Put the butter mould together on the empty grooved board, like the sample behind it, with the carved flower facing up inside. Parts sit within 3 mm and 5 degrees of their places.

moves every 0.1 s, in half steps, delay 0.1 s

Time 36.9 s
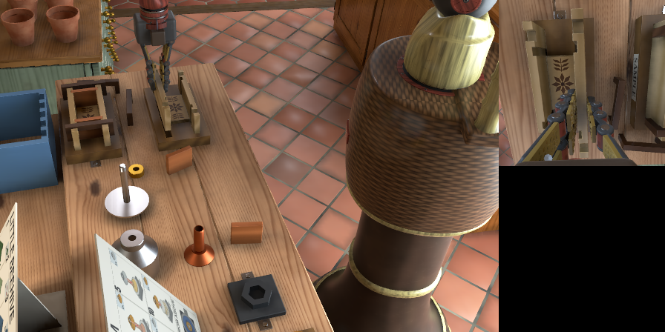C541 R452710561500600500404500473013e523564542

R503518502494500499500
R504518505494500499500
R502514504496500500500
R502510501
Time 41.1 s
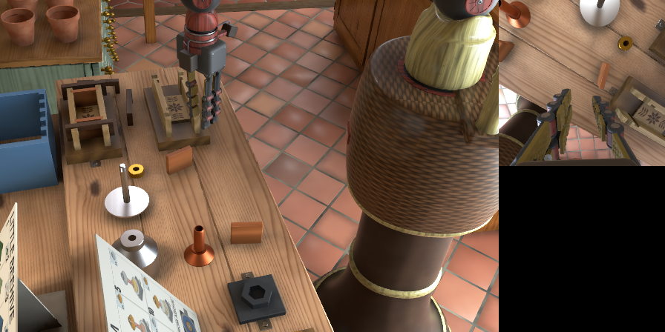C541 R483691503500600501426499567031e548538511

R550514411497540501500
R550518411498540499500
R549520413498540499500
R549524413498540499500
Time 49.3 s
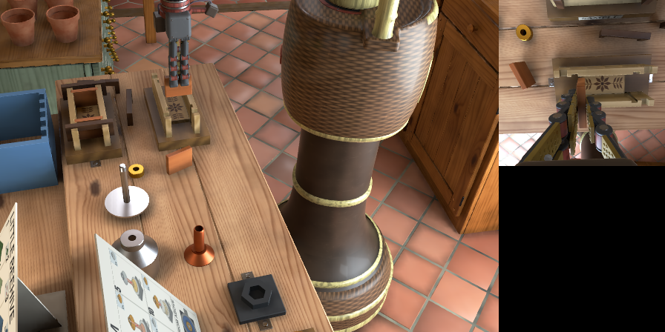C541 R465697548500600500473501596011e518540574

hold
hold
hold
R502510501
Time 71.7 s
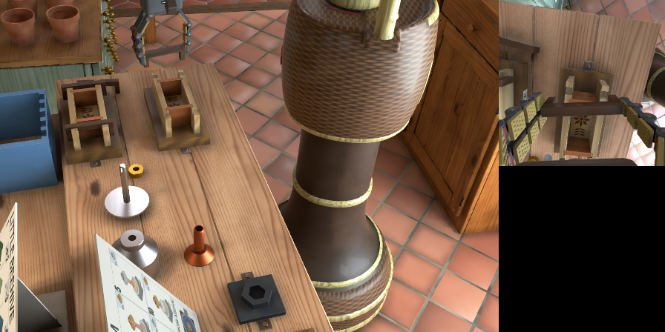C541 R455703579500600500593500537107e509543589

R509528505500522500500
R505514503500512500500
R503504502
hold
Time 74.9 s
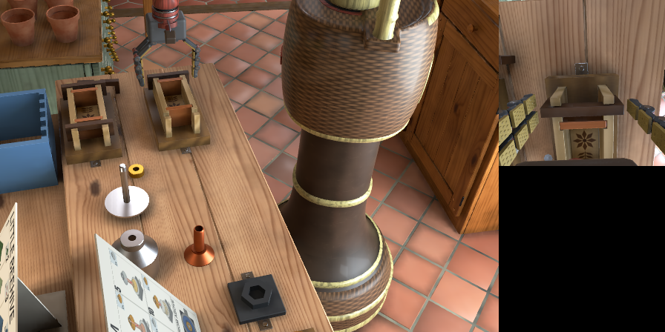C541 R456719579500600500596500527126e501554588

R499452502
R492452502
R471464506500504500500
R441476509500506500500
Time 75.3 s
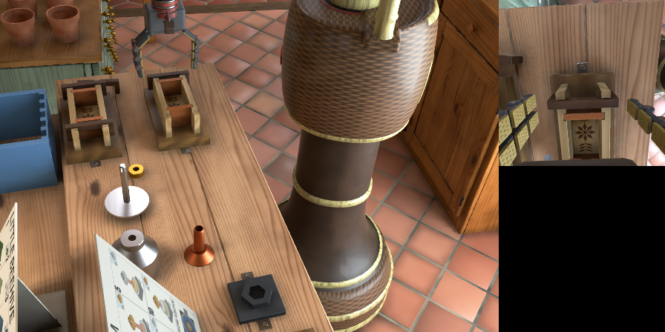C541 R455711579499600500596501527126e505548589

R416488513500508500500
R403498515501508498500
R399502514500508500500
R401506514499508502500
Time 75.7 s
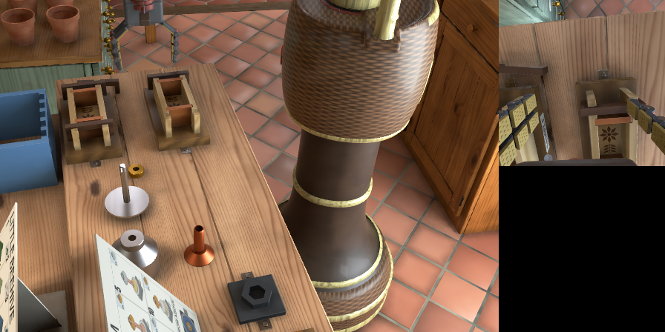C541 R440709581500600500598500522126e499552590

R403508515499508502500
R403512515501508503500
R413514513501508503500
R430514512
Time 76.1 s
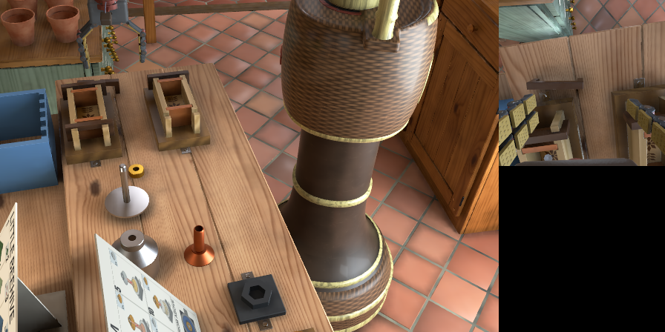C541 R417712584501600500599499516126e486565592

R455508508499504502500
R482500503
R499496502
R504494500501500503500
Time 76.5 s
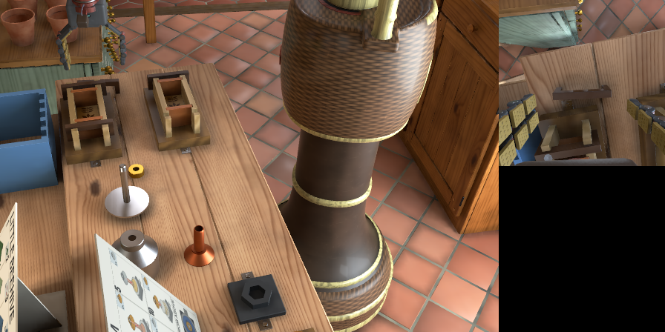C541 R408714585501600500599499513126e482569593

hold
hold
R501518503
R502538501
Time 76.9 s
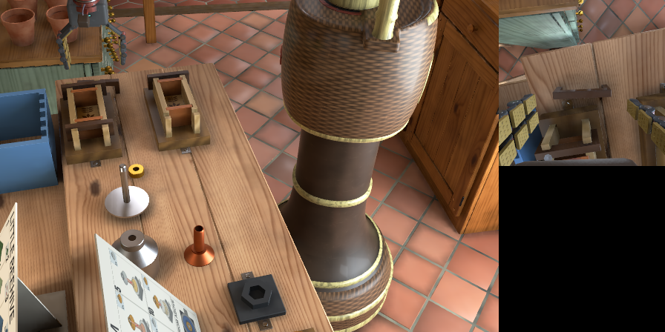C541 R409714585500600500599500513126e483569593

R503558502
R502562501
R503554502
R502538501
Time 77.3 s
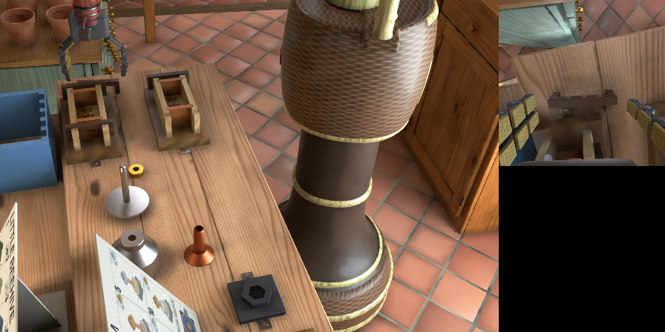C541 R408725585500600500599500513126e479576592

R502516501
hold
hold
hold
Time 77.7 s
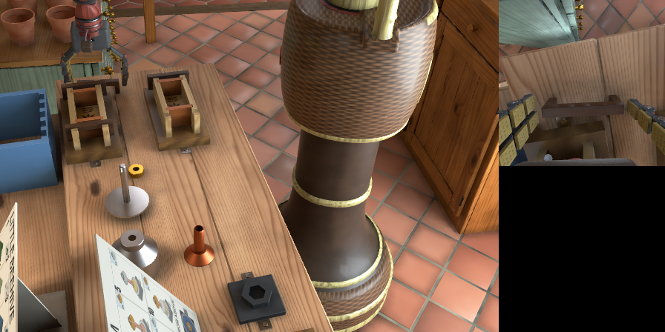C541 R408730585500600500599500513126e478580592

hold
R502498501500500500470
hold
hold
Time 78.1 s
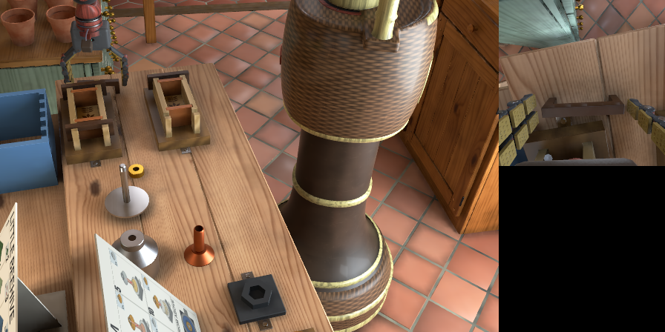C541 R408731585500600500599500513126e477580592

hold
hold
R503496502
hold
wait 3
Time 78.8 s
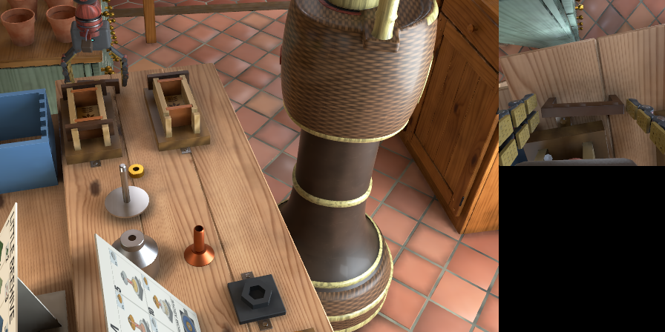C541 R408730585500600500599500513118e478580592

hold
hold
hold
hold
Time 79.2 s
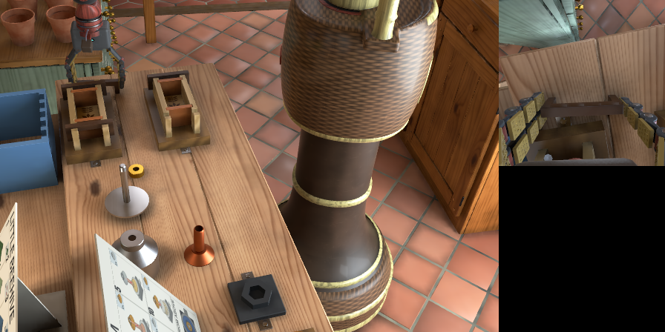C541 R408730585500600500599500513107e478580592

R503480502
R504452500499498502500
R511420493
R526402483500496500500
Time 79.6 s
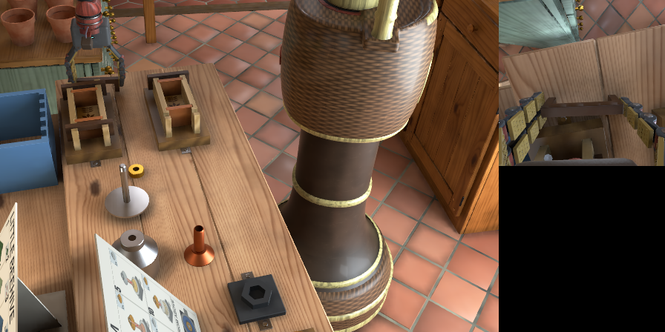C541 R409727585500600500599500513107e479577592

R546402469501496498500
R560414457501494498500
R574432446499494497500
R581446441499494497500
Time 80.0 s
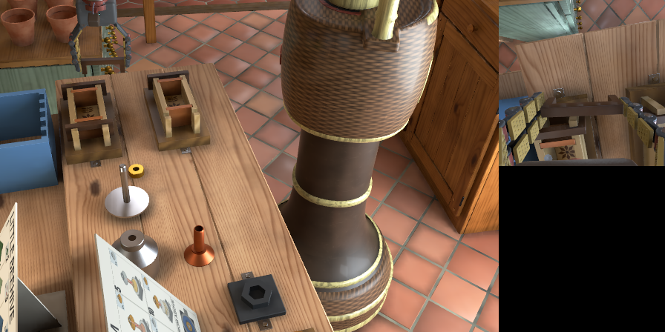C541 R418707578498600500599502517107e492557588

R586462437
R590474435499496497500
R594484432499494497500
R592492431499494497500
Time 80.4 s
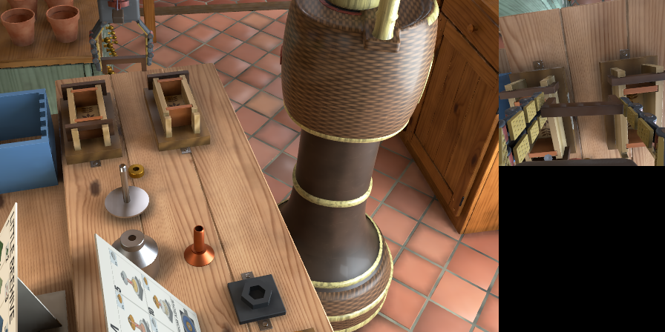C541 R433700566499600500598501520107e500550583

R594500432501496498500
R594506432499496497500
R591512433498494499500
R590520435498494499500
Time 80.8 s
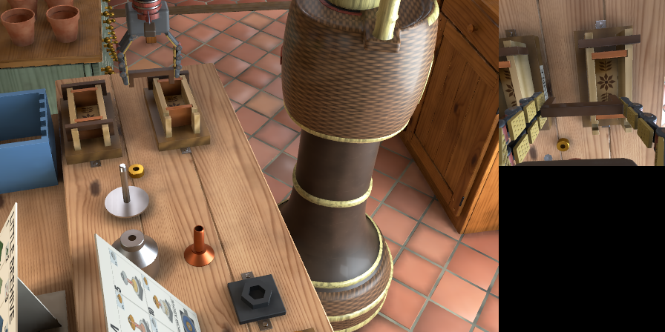C541 R454701550500600501597500524107e512545573

R575524444
R556528461498498499500
R531522479498498499500
hold
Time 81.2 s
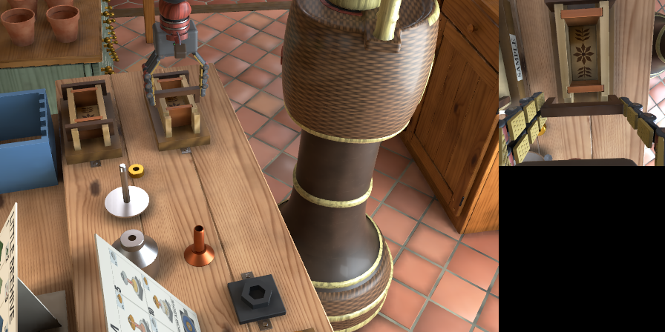C541 R467706539499600501596500526107e515547567

hold
hold
hold
R504506500
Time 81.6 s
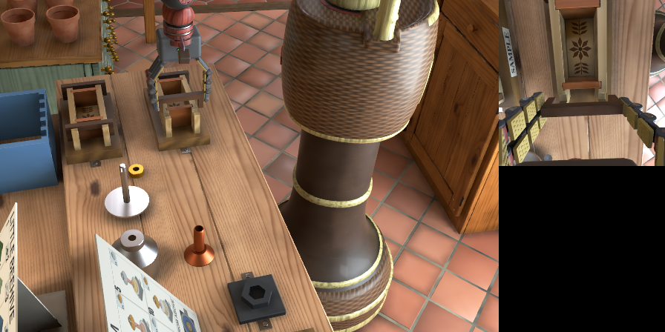C541 R467707539500600500596500527107e515547567

R503516499
R502522501
R502520501
R502520501
